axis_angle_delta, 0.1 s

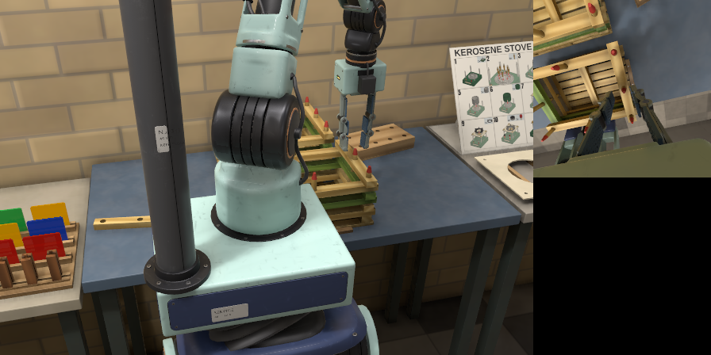R 372 -295 176, 0 0 -100, 2 -100 0, 37. Base. Camera -652 138 726, 84 -19 -51, -22 -98 -1

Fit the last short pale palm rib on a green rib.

position: 0.1 2.7 4.1; rotation: 0.00 0.00 1.00 4.3
base: 0.0 0.0 0.0
